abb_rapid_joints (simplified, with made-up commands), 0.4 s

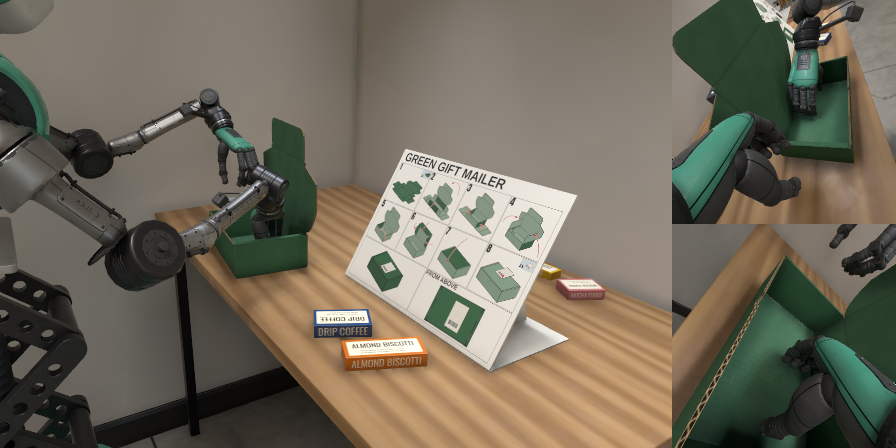R joints 45 13 -36 77 53 -72 -47, 558 -10 797, 10 -2 -99, 26 97 1, 80, tips 15 -1 124, 21 94 125, 4 94 125, -13 95 121, -28 96 106. L joints 53 27 -15 73 70 -96 -46, 571 210 919, -13 -11 -99, -43 90 -4, 39, tips 15 -20 124, 21 -74 125, 4 -75 125, -12 -75 121, -27 -82 109. Torso joints 240. Base. Camera 82 -1082 1265, 50 80 -32, 85 -53 1
T_ROB_R: MoveAbsJ [45.1,12.9,-36.1,77.5,53.3,-71.6,-46.5], v10, fine, tool0;
T_ROB_R: g_MoveTo 80.2;
T_ROB_R: Set_thumb [14.8,-1.1,124.4];
T_ROB_R: Set_index [21.1,94.0,125.1];
T_ROB_R: Set_middle [4.0,94.1,125.2];
T_ROB_R: Set_ring [-12.7,94.6,121.4];
T_ROB_R: Set_little [-28.1,96.1,106.5];
T_ROB_L: MoveAbsJ [53.2,26.7,-14.9,73.0,69.9,-96.3,-45.6], v10, fine, tool0;
T_ROB_L: g_MoveTo 39.4;
T_ROB_L: Set_thumb [14.6,-19.9,124.4];
T_ROB_L: Set_index [21.3,-74.0,125.1];
T_ROB_L: Set_middle [3.8,-74.5,125.4];
T_ROB_L: Set_ring [-12.3,-75.3,121.5];
T_ROB_L: Set_little [-27.3,-81.7,109.2];
Set_torso [240.2];
Set_base [0.0,0.0,0.0];

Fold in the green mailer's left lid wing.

T_ROB_R: MoveAbsJ [44.5,12.6,-36.3,75.6,53.6,-70.4,-48.2], v30, fine, tool0;
T_ROB_R: g_MoveTo 78.2;
T_ROB_R: Set_thumb [17.8,2.6,125.3];
T_ROB_R: Set_index [22.8,96.2,124.6];
T_ROB_R: Set_middle [4.1,93.5,125.2];
T_ROB_R: Set_ring [-12.7,94.2,121.8];
T_ROB_R: Set_little [-28.0,96.9,106.0];
T_ROB_L: MoveAbsJ [48.4,28.8,-9.7,79.8,62.4,-89.2,-18.3], v80, fine, tool0;
T_ROB_L: Set_thumb [14.6,-19.8,124.4];
T_ROB_L: Set_index [21.3,-74.6,125.1];
T_ROB_L: Set_middle [3.8,-75.1,125.4];
T_ROB_L: Set_ring [-12.3,-75.8,121.6];
T_ROB_L: Set_little [-27.3,-77.1,109.2];
Set_base [0.1,0.0,0.0];
